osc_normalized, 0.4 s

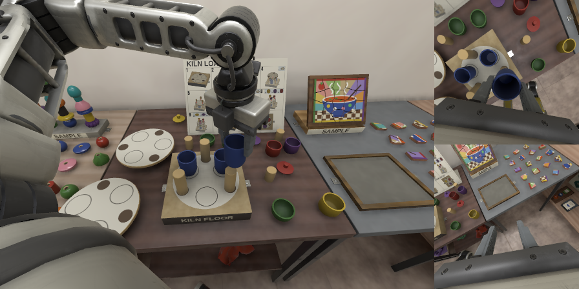R 371 -367 292, 61 19 -77, 30 -95 0, 44. L 374 157 214, 13 -3 -99, -18 -98 0, 53. Base. Head 32 43. Camera 111 44 472, 63 39 -68, 53 -85 0

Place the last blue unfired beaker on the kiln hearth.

[0.000, 0.000, 0.000, 0.000, 0.000, 0.000, 0.20, -0.282, 0.206, -0.197, 0.007, -0.002, 0.011, 0.12, 0.000, 0.000, 0.000, 0.000, 0.000]
